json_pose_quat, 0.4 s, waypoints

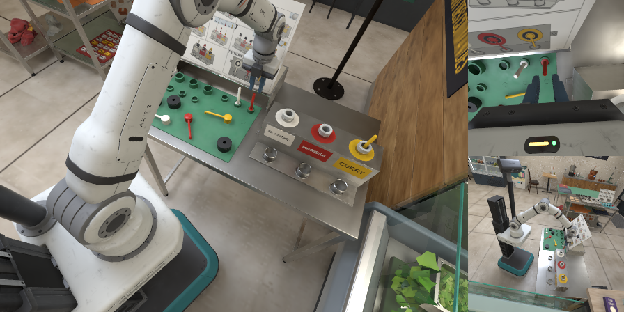R 654 106 130, 0 -1 -100, 33 -95 1, 22. Base. Camera 124 -259 687, 41 32 -85, 72 -69 9
{"arm": {"position": [0.654, 0.106, 0.130], "rotation": [0.004, 0.986, 0.166, -0.002], "gripper": 0.022}, "base": [0.000, 0.000, 0.000]}

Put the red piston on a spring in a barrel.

{"arm": {"position": [0.655, 0.110, 0.089], "rotation": [0.001, 0.986, 0.166, 0.001]}}
